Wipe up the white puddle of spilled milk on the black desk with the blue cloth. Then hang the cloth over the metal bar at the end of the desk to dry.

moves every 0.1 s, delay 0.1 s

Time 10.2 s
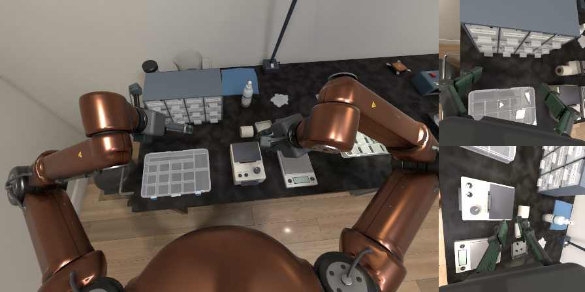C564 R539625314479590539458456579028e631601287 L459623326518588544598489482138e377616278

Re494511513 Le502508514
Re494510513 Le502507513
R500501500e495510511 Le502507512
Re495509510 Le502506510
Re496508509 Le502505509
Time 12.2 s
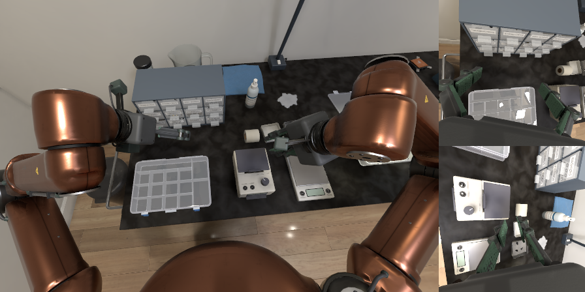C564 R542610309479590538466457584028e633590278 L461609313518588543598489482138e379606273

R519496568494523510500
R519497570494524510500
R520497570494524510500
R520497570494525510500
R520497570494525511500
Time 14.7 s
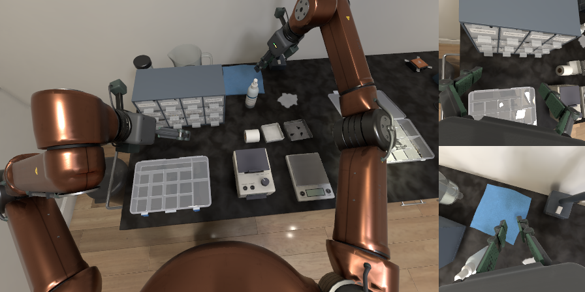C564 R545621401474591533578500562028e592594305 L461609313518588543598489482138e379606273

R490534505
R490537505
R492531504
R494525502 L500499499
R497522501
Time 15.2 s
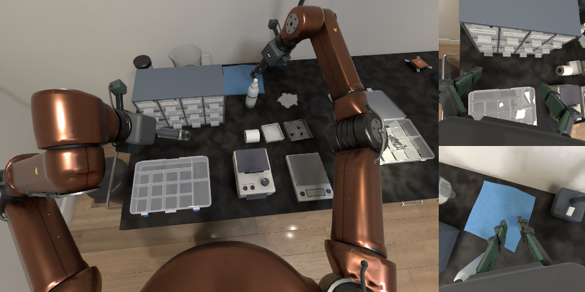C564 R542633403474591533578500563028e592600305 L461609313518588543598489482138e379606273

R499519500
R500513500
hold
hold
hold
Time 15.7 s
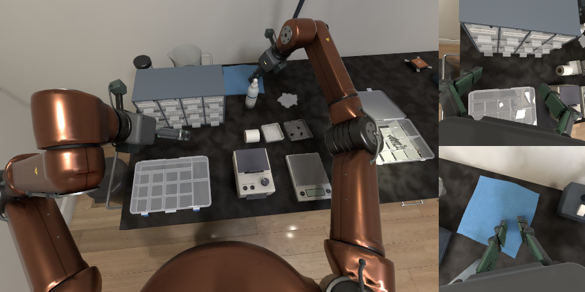C564 R541638403474591533578500562028e593603305 L461609313518588543598489482138e379606273

hold
hold
R500502500
hold
hold
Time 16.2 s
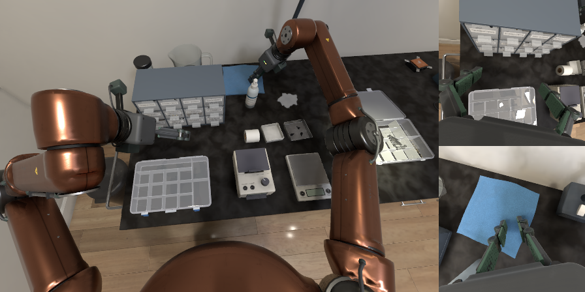C564 R541638403474591533578500562028e593603305 L461609313518588543598489482138e379606273

hold
hold
hold
hold
R503502495499503500500
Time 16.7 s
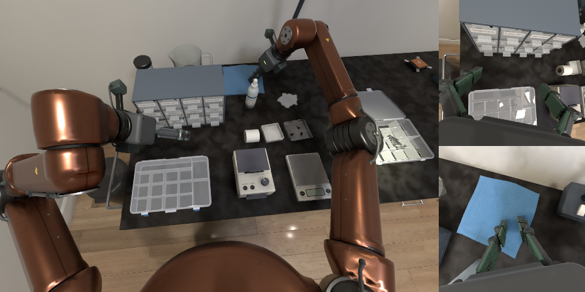C564 R541638403474591533578500563028e593603305 L460609313518588543598489482138e379606273

R509502487499509500500
R517502480498515499500
R525502476498519499500
R531502476497519499500
R535502479497518499500
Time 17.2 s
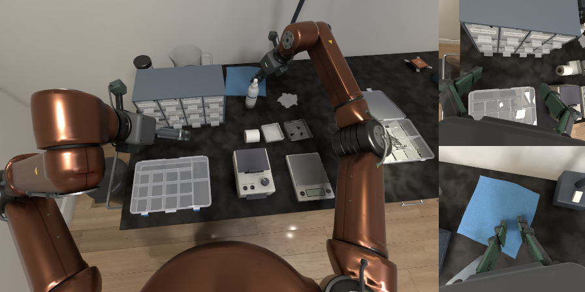C564 R546638398479591536586500551028e602604302 L461609313518588543598489482138e379606273

R539502482497515499500
R541502484497513499500
R542502485497510499500
R541502485497508499500
R541502484498506499500
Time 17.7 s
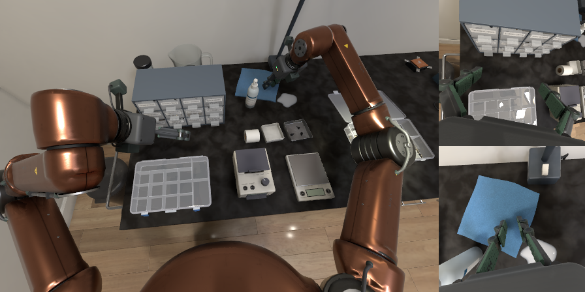C564 R560638392486592537594500535028e613603296 L461609313518588543598489482138e379606273

R541502483498505499500
R540502481498503499500
R539501480
R536501478498499499500
R533501476498498499500
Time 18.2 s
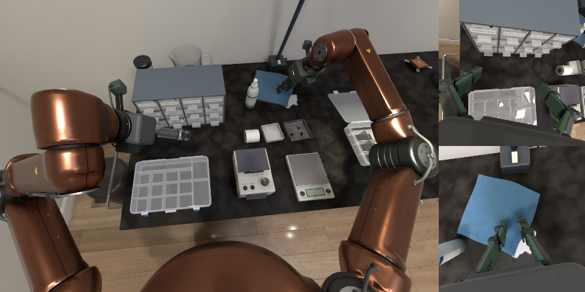C564 R574638386489593536595500530028e623603289 L461609313518588543598489482138e379606273

R529501474497495499500
R526500472497493499500
R525500474497492499500
R526500479498493500500
R528500485498495500500
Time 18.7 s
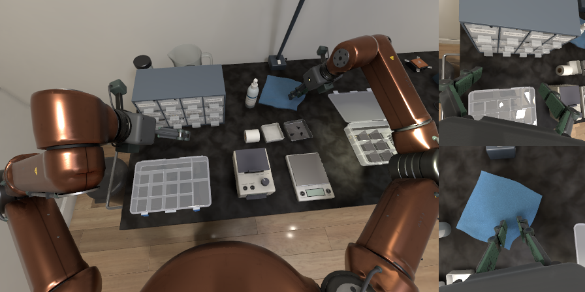C564 R585638376488594533593500536028e632602280 L461609313518588543598489482138e379606273

R530500489499496500500
R530501490
R530501489500498500500
R523501490500498500500
R516500493
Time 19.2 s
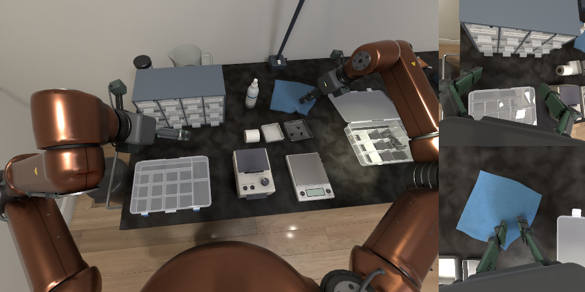C564 R595638372486594531591500541028e638601274 L460609313518588543598489482138e379606273

hold
R503500498
hold
hold
R502488499 L512498502501500500460e505488504
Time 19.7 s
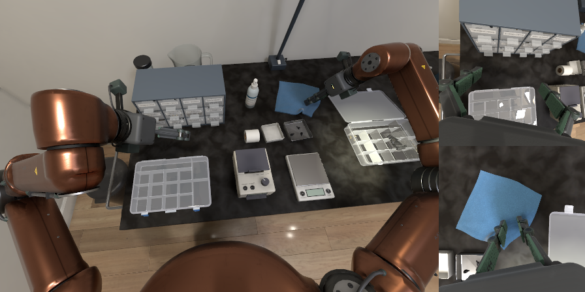C564 R598638371485594531591500542028e639601273 L460609313518588543598489482138e379606273

R505474498 L526496506501500501460e508472507
R516458496500501500500 L545493510502501501460e520456514
R529449493 L559490513503501501460e529445518
R545451491500501499500 L569489515504502501460e538440520
R557458490 L574488517504502501460e548444523
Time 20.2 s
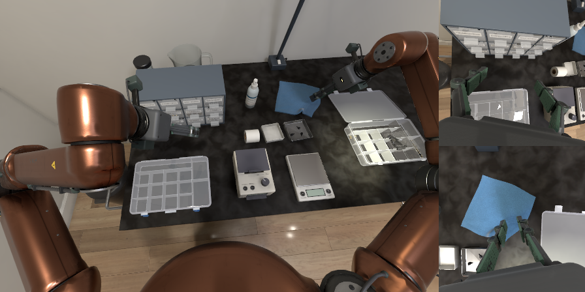C564 R603627369486594531591500541028e639596272 L473607316517588545598491481110e387591278

R566466490 L576488518504502501460
R570470490 L576488519504502501460
R571474490 L577490520504502501460
R569477490 L577492522504502501460
R559480491 L576495525505502501460
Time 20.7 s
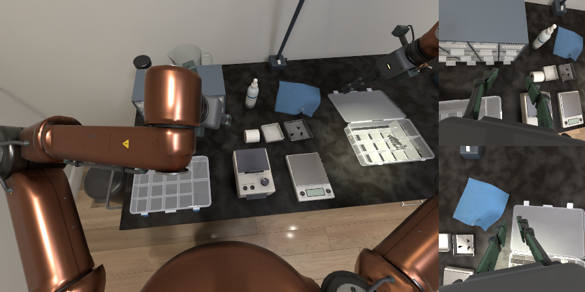C564 R628614366486594531591500541028e641590267 L501603324515587548598494479065e411579289

R546484493 L575497527505501500468
R529490495 L574501531505501500500e569494513
L572503534504502500500
R506497498 L571507537504502501500
L568509540504502501500
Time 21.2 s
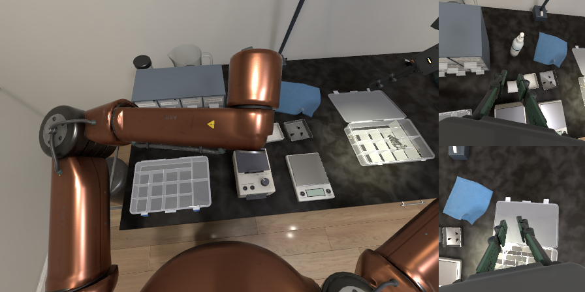C564 R642610364486594531591500541028e640587267 L529603335514585551597497477028e438576294

L567512542505502501500
L565514545
L562517547504501500500
L558520550504501500500
L551525552
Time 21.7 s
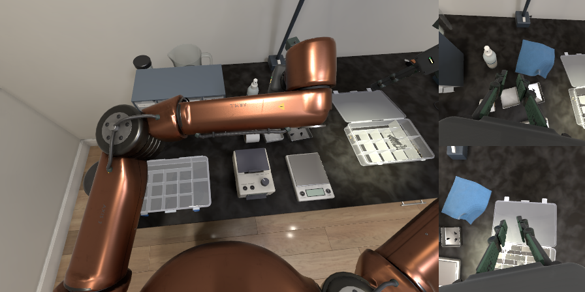C564 R642610364487594531591499541028e640587267 L554608351513584553597500476028e465579293

L543529553
R500499499 L533527548503501499500
L523524539
L514515526
L507508514
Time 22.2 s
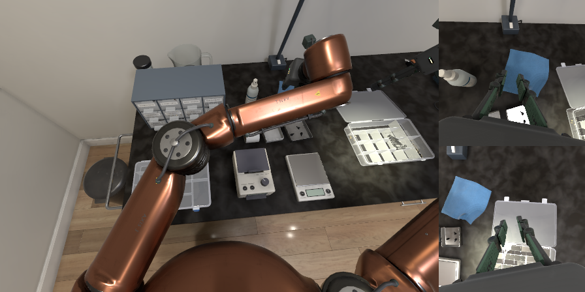C564 R642610364487594531591499541028e640587267 L568617369513583554597501475028e486584286

hold
hold
hold
R499499500
hold
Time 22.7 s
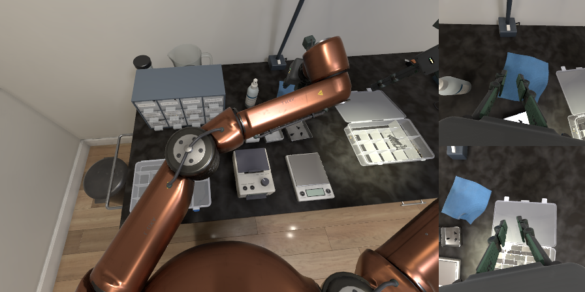C564 R643610364487594531591500541028e640587267 L569619372514582556597500475028e488585286

hold
L499499499
R498498499
hold
hold
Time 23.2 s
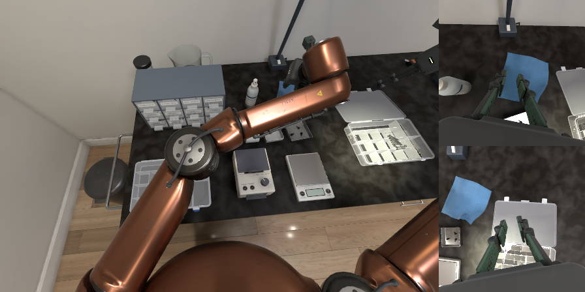C564 R642610364487594531591500541028e640587267 L569619372514582556597500475028e487585286

L499499499
R500498500
hold
hold
R499499499 L499508504
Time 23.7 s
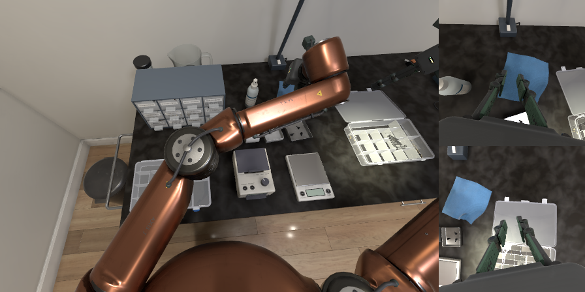C564 R642609364487594531591500541028e640587267 L569619372514582556597500475028e487585286

L500519510
L500531516
L501537519
L501534517
L501528513500501499500
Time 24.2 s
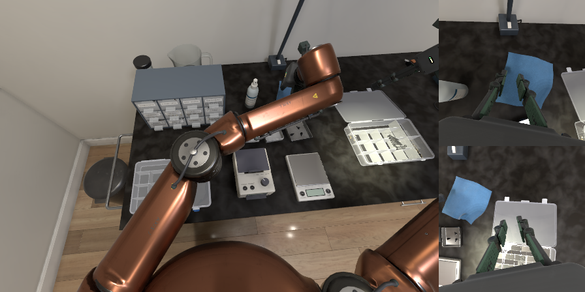C564 R642609364487594531591500541028e640587267 L569628376514582555597500475028e491591284

L500522508
L499518505
L500517502
L500515501
L500511500
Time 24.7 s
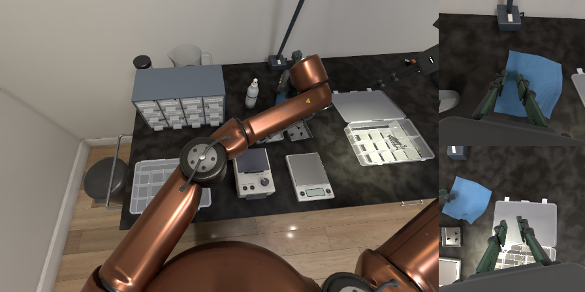C564 R642609364487594531591499541028e640587267 L569636379515582555597500474028e493596284

hold
hold
hold
hold
L499501500500500500490
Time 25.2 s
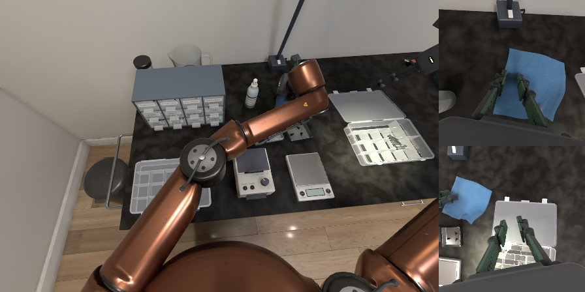C564 R642609364487594531591500541028e640587267 L570638379515582555597500474028e492596285

L499501500500500500490
L499502500500500500490
L500502499500500500490
L500502499500500500491
L500502499500500500493
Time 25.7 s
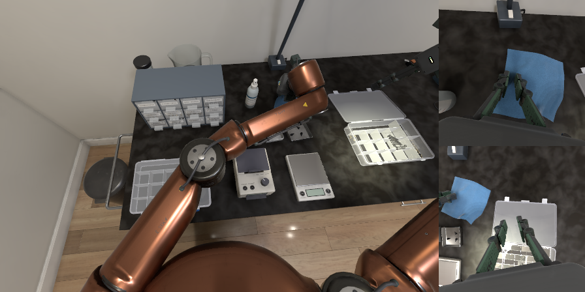C564 R642609364487594531591500541028e640587267 L569638380515582556597500474010e492597285

L500502499500500500495
hold
L499503499
hold
hold
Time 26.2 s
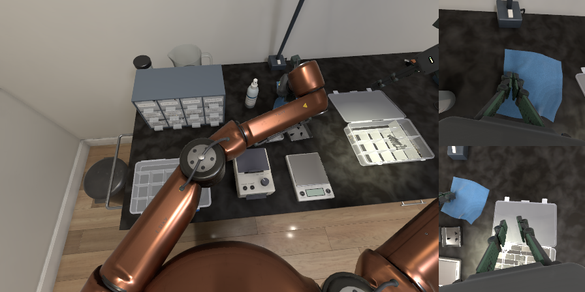C564 R642609364487594531591499541028e640587267 L570639380515582556597500474003e492597285

L499502499499500500490
hold
hold
L499503499
hold
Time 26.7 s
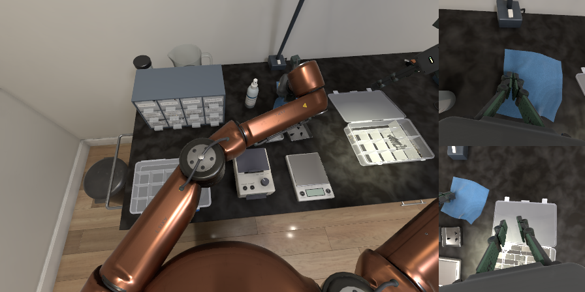C564 R642609364487594531591500541028e640587267 L569639380515582556597500474003e492597285

hold
hold
L497490497
L493478494
L490460489499499500500
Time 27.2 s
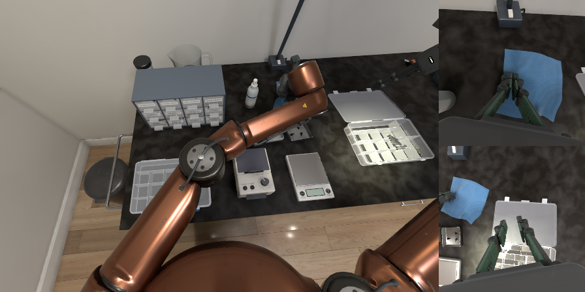C564 R642609364487594531591500541028e640587267 L569638379515582555597500474003e491596285

L487445483
R499498499500500500500 L488437475498498500500
L489435468498497501500e484462502
L491436463497495501500
L492437459496495501500
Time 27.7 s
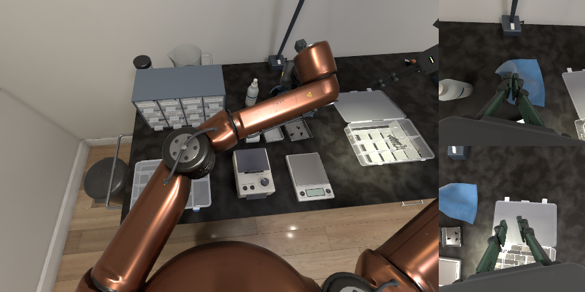C564 R642609364486594531591500541028e640587267 L566618372514582555597500476003e483585288

L491438456495494501500
L489440453495493501500
L486444450494492501500
L481447448494491501500e490464492
L475452446493490501500e484465493
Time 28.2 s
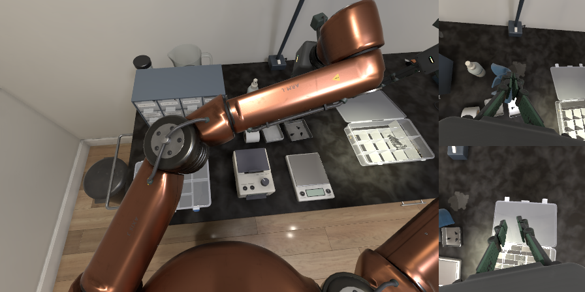C564 R642609364486594531591500541028e640587267 L562596355509585551599499484003e480572285

Re501498499 L471457444492489501500e478459492
L467462443492489501500e473452489
L466467445492489501500e469446484
L469474453493490501500e471448481
L475480462493492501500e478457481
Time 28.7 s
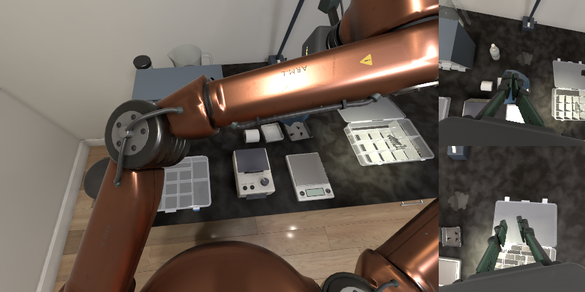C564 R642610364486594531591500541028e640587267 L551581335502589545600499497003e469555281

L483487474495494501500
hold
hold
hold
hold
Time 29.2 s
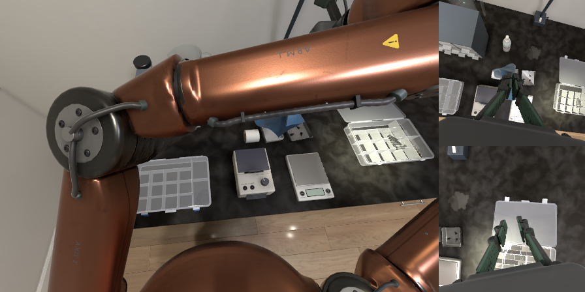C564 R642610364486594531591500541028e640587267 L546578327498591541600500503003e466548278

hold
hold
hold
hold
hold
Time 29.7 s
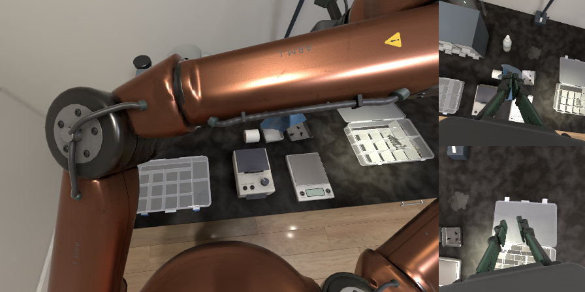C564 R642610364487594531591500541028e640587267 L546578327498591540600500503003e466548278

hold
hold
hold
hold
hold
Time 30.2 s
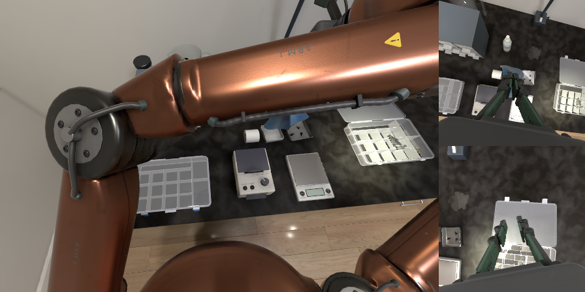C564 R642610364487594531591500541028e640587267 L546578327498591540600500503003e466548278

hold
hold
hold
hold
hold
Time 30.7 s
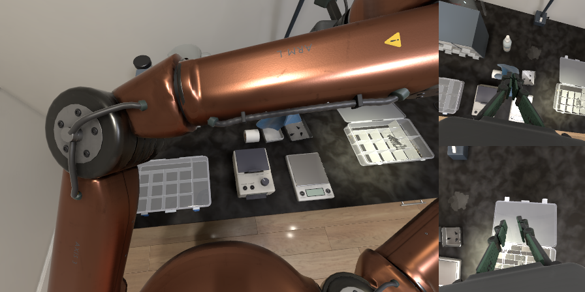C564 R642610364487594531591500541028e640587267 L546578327498591540600500503003e466548278

hold
hold
hold
hold
hold
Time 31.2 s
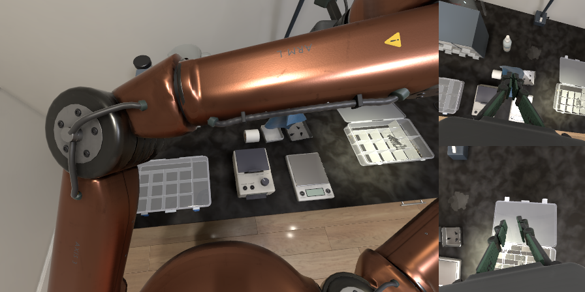C564 R642610364487594531591500541028e640587267 L546578327498591540600500503003e466548278

hold
hold
hold
hold
hold
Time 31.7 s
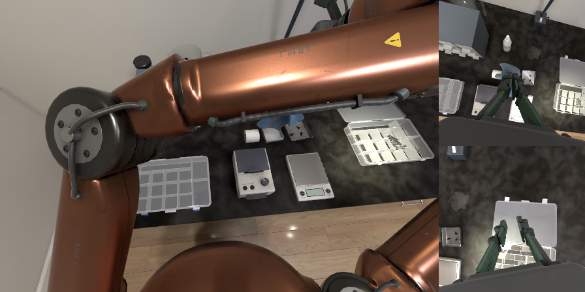C564 R642610364487594531591500541028e640587267 L546578327498591540600500503003e466548278

hold
hold
hold
hold
hold
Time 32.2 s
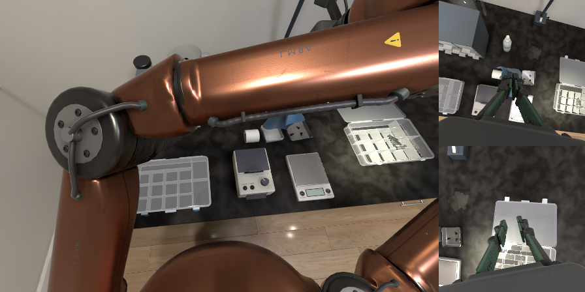C564 R642610364487594531591500541028e640587267 L546578327498591540600500503003e466548278

hold
hold
hold
hold
hold
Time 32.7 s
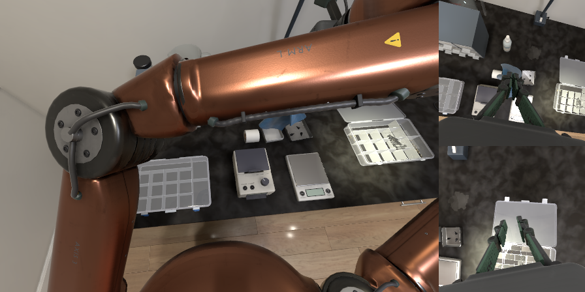C564 R642610364487594531591500541028e640587267 L546578327498591540600500503003e466548278

hold
hold
hold
hold
hold
